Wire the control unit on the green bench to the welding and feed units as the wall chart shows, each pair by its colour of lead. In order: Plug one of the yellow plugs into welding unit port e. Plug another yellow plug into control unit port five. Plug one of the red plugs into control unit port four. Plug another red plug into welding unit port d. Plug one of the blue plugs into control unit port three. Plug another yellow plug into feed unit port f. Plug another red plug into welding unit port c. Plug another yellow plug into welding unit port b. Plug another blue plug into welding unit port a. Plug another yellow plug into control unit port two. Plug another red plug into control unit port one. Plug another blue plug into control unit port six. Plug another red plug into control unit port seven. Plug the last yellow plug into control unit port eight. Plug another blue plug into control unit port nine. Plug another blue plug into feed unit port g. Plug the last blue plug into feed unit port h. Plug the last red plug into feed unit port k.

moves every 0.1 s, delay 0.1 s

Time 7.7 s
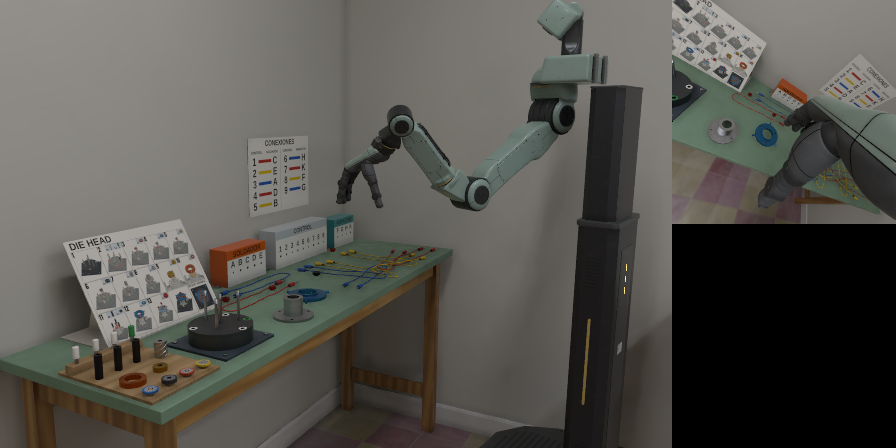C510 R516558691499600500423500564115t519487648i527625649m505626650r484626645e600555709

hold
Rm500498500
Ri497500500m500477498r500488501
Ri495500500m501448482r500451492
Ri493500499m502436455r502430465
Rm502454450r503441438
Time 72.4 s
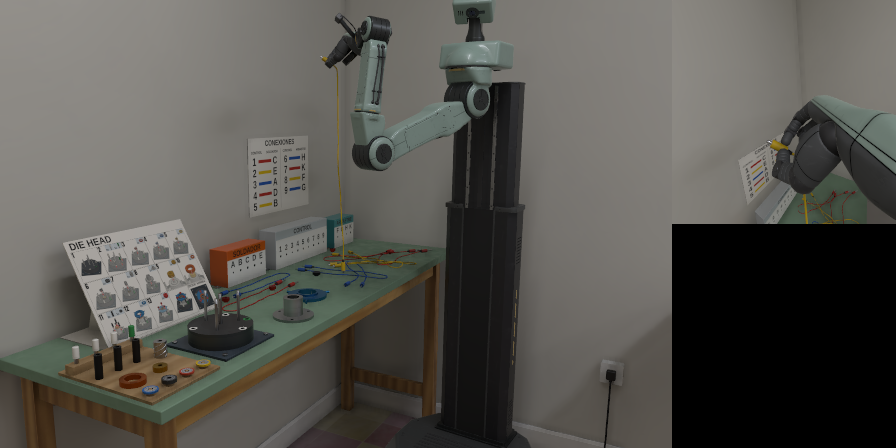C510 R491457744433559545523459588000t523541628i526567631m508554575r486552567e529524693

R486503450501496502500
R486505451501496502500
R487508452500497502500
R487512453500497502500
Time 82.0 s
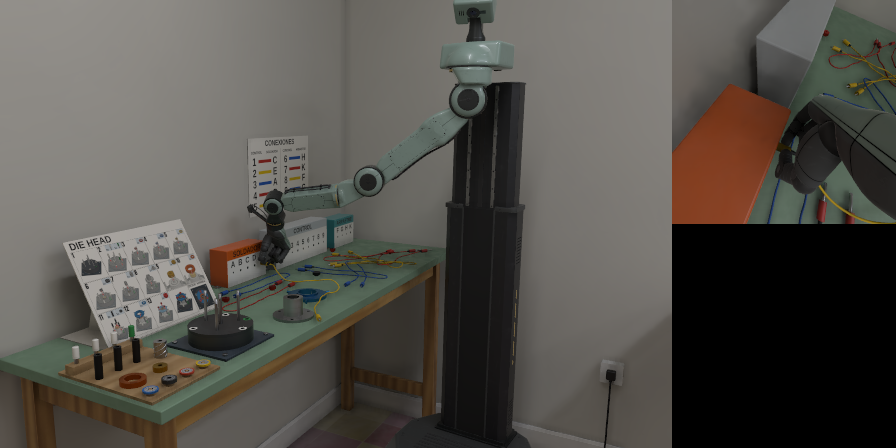C510 R434632798459590487549534580000t519542628i524568632m508555575r486552567e527551764

hold
R493498503
hold
R495499502
R499500501
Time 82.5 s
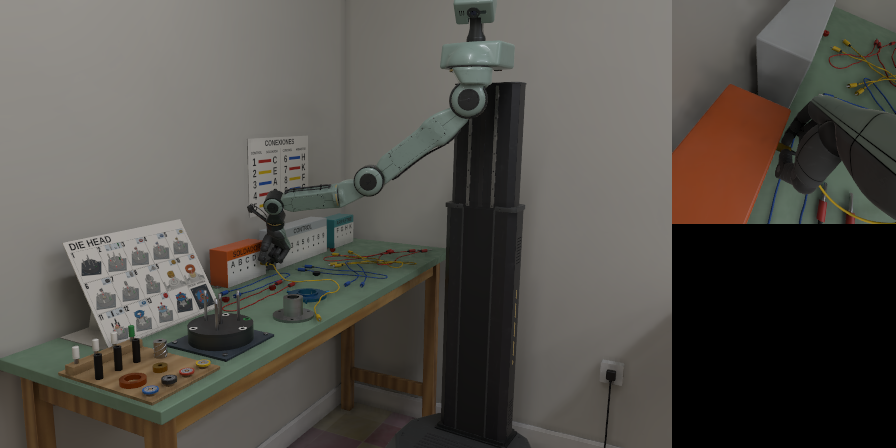C510 R434632798459590487549534580000t519542628i524568632m508555575r486552567e527551763

R501500499
R503500498
hold
hold
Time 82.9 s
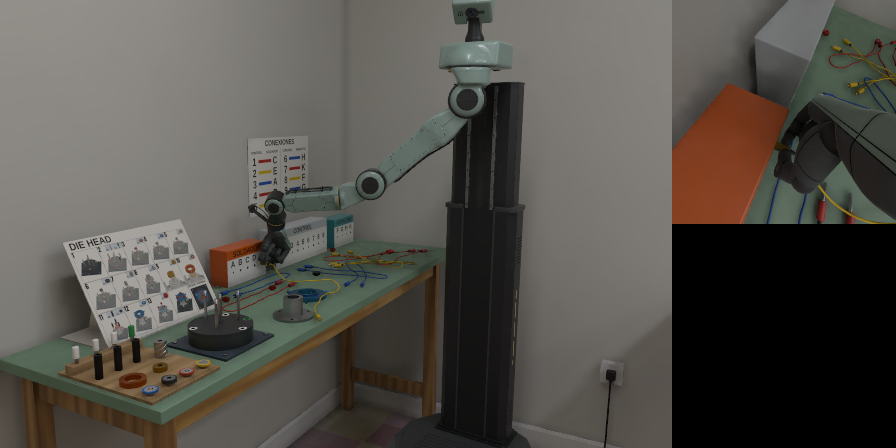C510 R434632797458590487548534581000t521542628i524567632m508555575r486552567e529554763

R502500500
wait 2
R501500500
R499500501t505522488i505478484
Rt502510496i502490495
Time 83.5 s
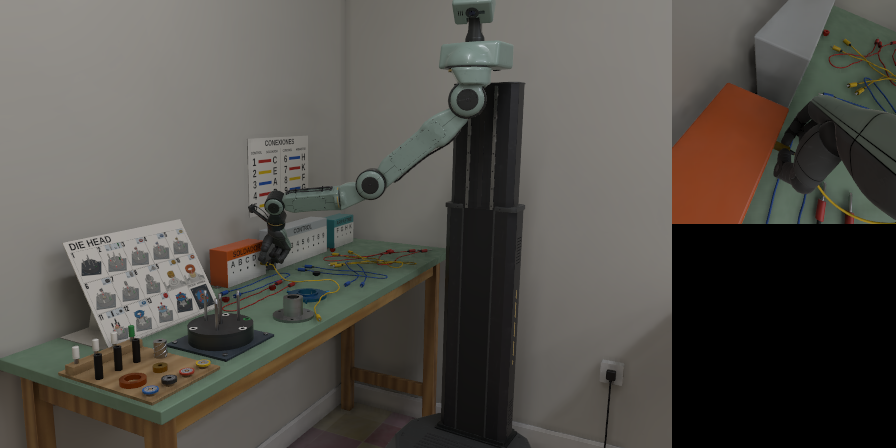C510 R434632797459590487548534581000t521542628i524567632m508555575r486552567e529553763

Rt500499500i500499500
Ri500501500
Rt501499500
Rt501499500i500501500
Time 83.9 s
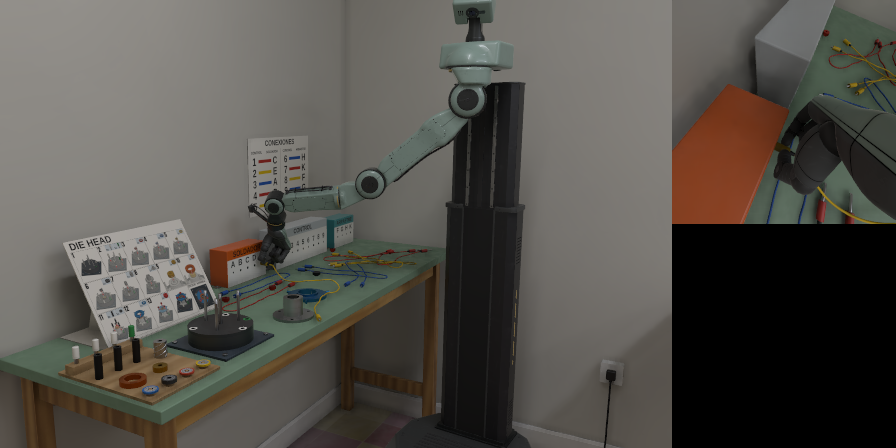C510 R434632797458590487548534580002t521541629i524569632m508555575r486552567e529553763

Rt500497500i499502500
Rt500493500i499508499m500499503r500499502
Rt501494500i499510498m500499507r500497507
Rt501497500i499506499r501497509
Rt501501500i500501500m500500507r501498508
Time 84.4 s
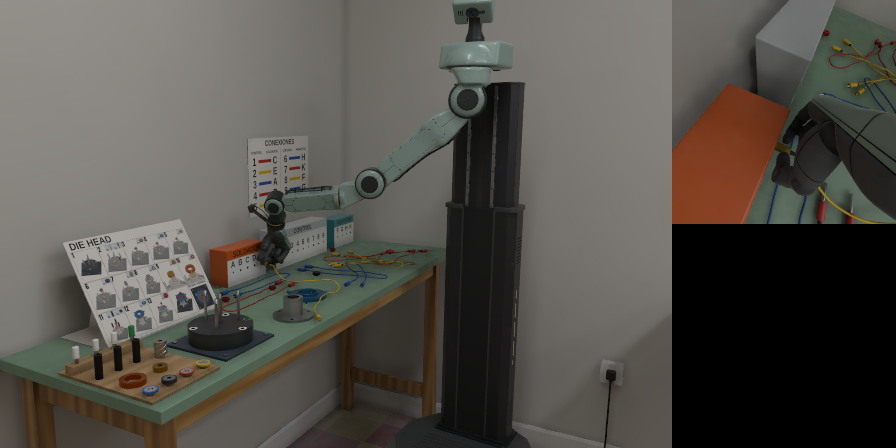C510 R434632797458590487548534580012t522535628i523577630m508553580r486550572e529553763

R505492497m500500507r500500506
R511482494m500499506
R515478491t500501500i500499500m500500503r500500502
R518478489m500500502
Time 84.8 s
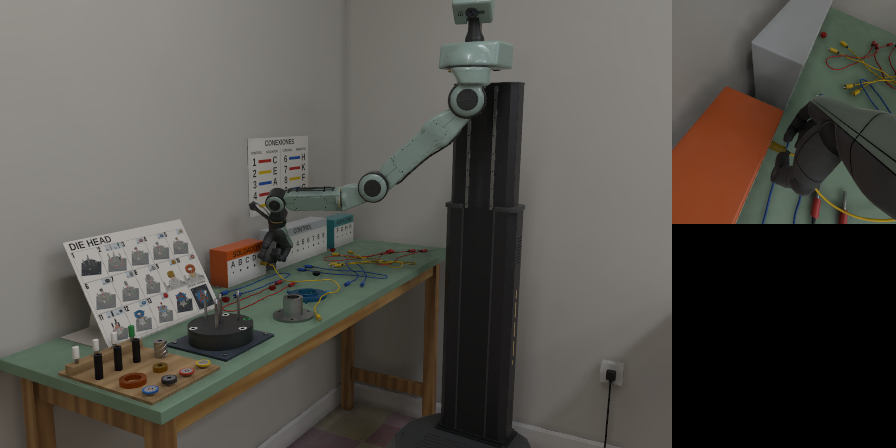C510 R437627796458590487549534580010t522536628i523577631m508553588r486549579e535559761

R515484491
R507493496
hold
R499500500
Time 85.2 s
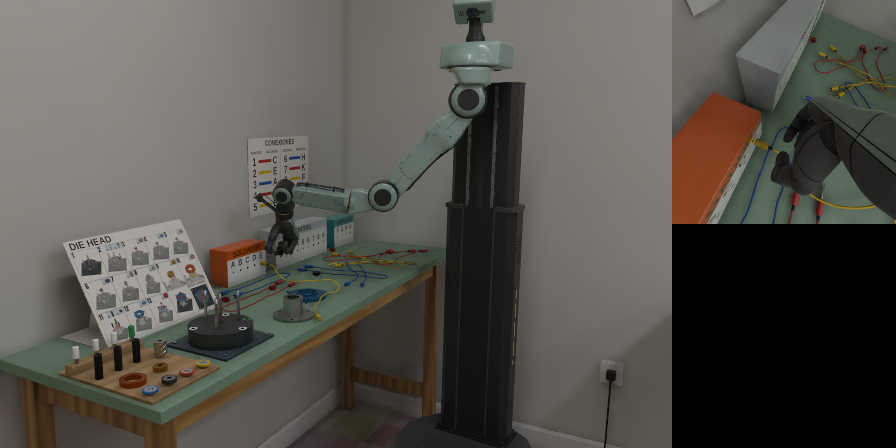C510 R442622793458590487548534581009t522536628i523576631m508553589r487549579e539563760

hold
hold
hold
R513501505500499500500t500499500i500501500
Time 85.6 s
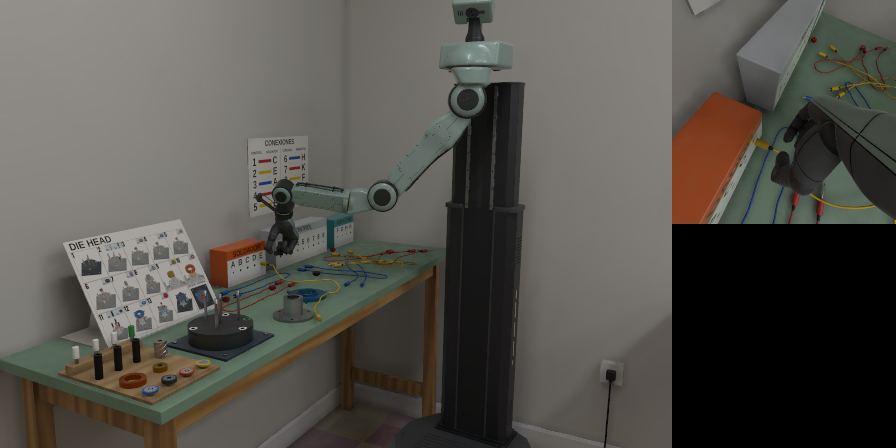C510 R442622793458590487548534581009t522536628i523576631m508553589r487549579e539563760

R526503511501497500500
R537506516503491499500
R542506517505485498500
R541506517505483499500
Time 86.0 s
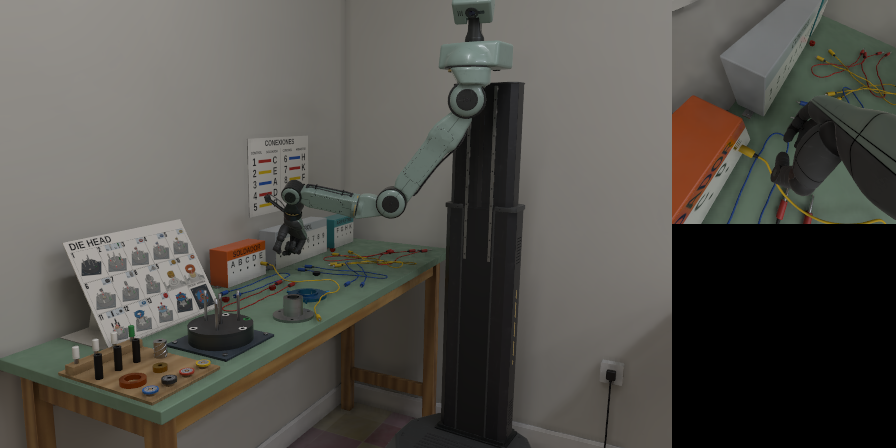C510 R454624798461591486541531586010t522536629i523577631m508553589r487549579e554573761

R537505516506483499500
R533505514506483499500
R532505513506483500500
R532505513506482500500
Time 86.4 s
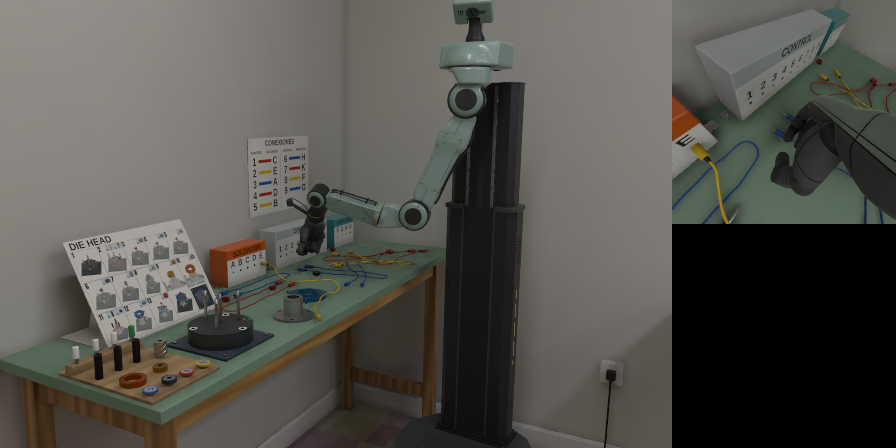C510 R470626805466593484516523596010t522536629i523577631m508553589r487549579e572582760

R531504513506482501500
R531504513506483502500
R532505513506483502500
R532505513506483502500
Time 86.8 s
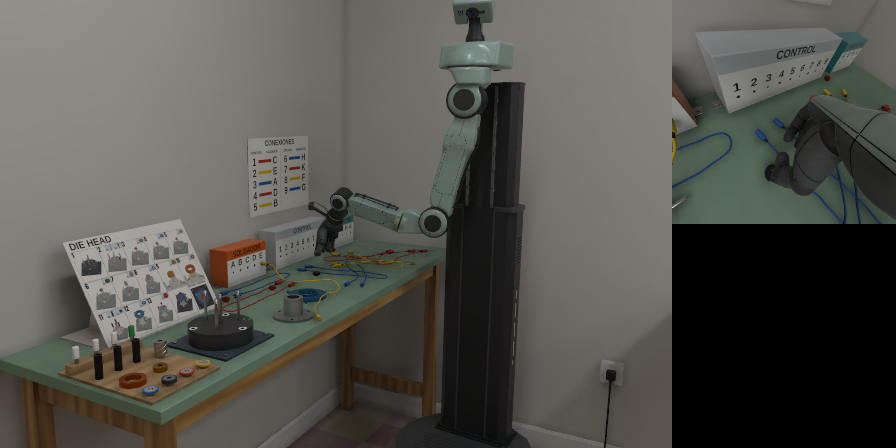C510 R484628811469594483489514598010t522536629i523577631m508553589r487549579e589586757

R532504513506483502500
R533505514505484502500
R534505514504485502500
R534505513504486503500
